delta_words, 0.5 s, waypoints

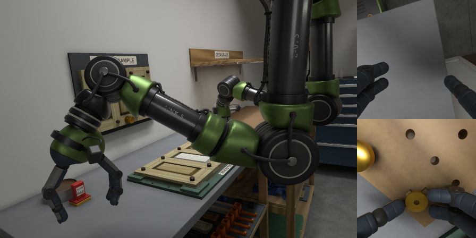R 182 299 1063, 0 100 1, 28 1 -96, 27, tips 0 -23 129, 12 21 131, -12 21 131. L -190 227 413, 0 100 0, -81 -1 -58, 74, tips 0 46 146, 12 -45 147, -12 -45 146. Base. Camera 320, -2 19 98, 100 9 0

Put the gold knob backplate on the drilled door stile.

R right 0 tipnear 1 cw 1 close 12t500507500i500493500m500493500 L near 1 close 1t500500500i500500500m500500501 B500500500
